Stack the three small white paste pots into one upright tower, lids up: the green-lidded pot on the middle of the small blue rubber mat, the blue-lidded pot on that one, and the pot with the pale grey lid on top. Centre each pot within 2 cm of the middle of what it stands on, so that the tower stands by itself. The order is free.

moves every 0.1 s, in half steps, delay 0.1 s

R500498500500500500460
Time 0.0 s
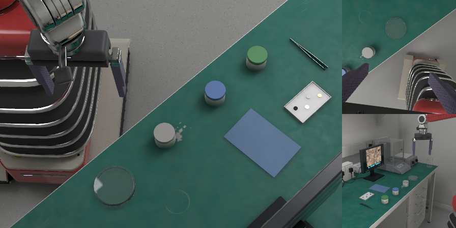C564 R446736380500600500400500507128

R508500507500498500460
R521504513498496499460
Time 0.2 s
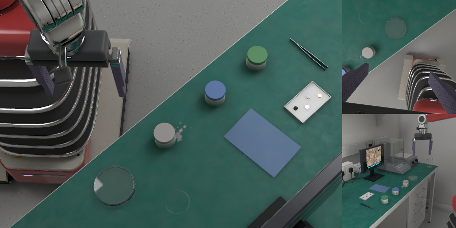C564 R446736380500600500400500506128

R542510526496492501500
R564518538494490500460
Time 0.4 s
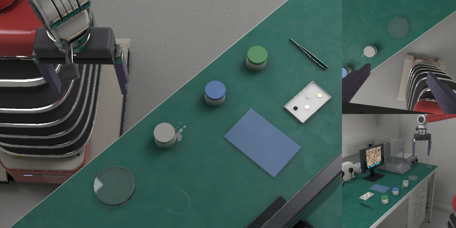C564 R451737383500600498400500504110

R578524547494488500468
R583526550494488500500
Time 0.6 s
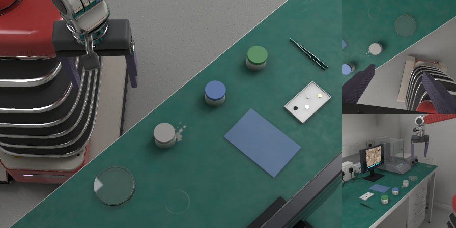C564 R459740388500600496400500499092

R587526552494488498500
R587526552492486498500
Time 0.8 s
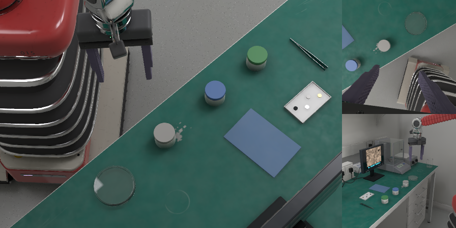C564 R468743394500600493400500495078

R587528552492486498500
R586530554494488498500
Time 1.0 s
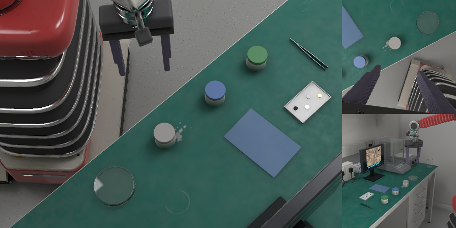C564 R478746399501600490401500489078

R585530551494488498500
R585532549494488498500
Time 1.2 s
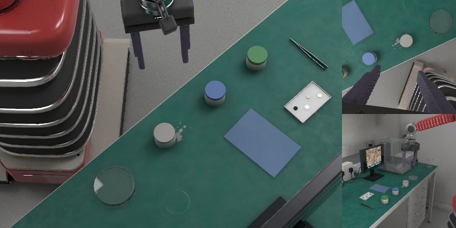C564 R487750405501599488401500485078

R585532549494488498500
R585534551494486498500
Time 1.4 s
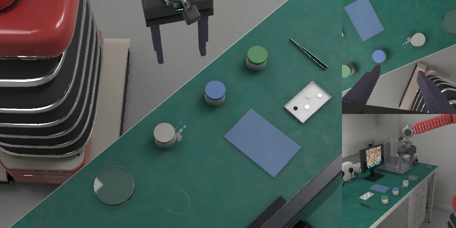C564 R496754411502599486402499481078

R585536551495486496500
R585538551493488496500
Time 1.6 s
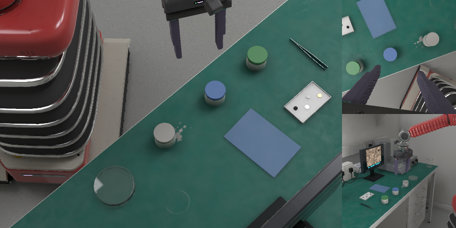C564 R505758416503599484403499475078

R583540549493488496500
R582544548495486496500
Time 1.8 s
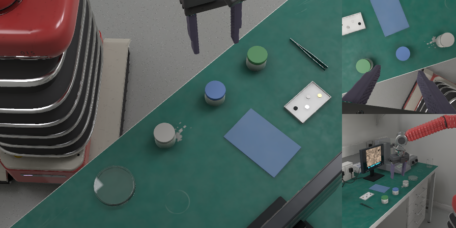C564 R514762422505598481404500471078

R580548545495488496500
R578552547495488496500
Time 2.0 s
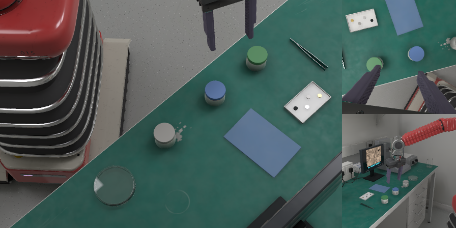C564 R523768427507598480406500467078

R565554539493486496500
R550554528493486496500
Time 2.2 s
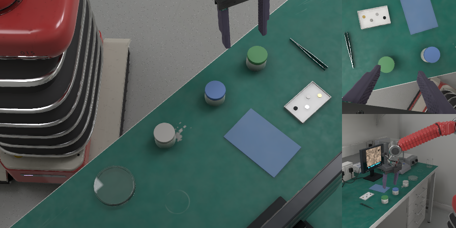C564 R530774432509597478407500462078

R532544518495488496500
R516532509497492497500
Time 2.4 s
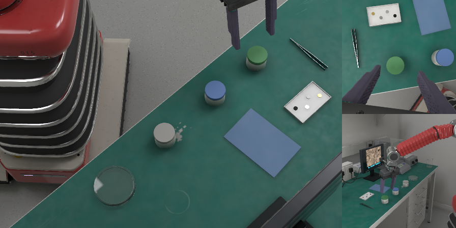C564 R534780434511596476409500458078

R505518504
hold
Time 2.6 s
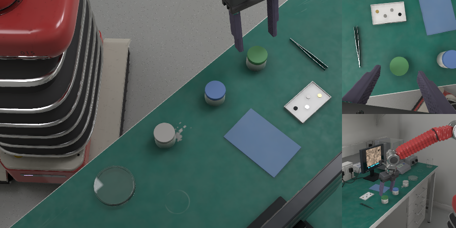C564 R535782434512596475410500457078

R500498500500498500500
hold
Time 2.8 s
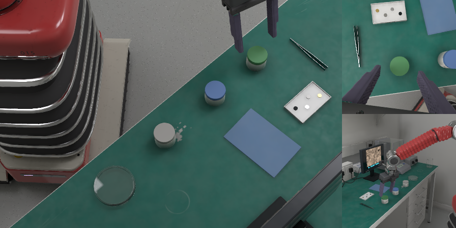C564 R535782434512596476410500456078

hold
R501506498
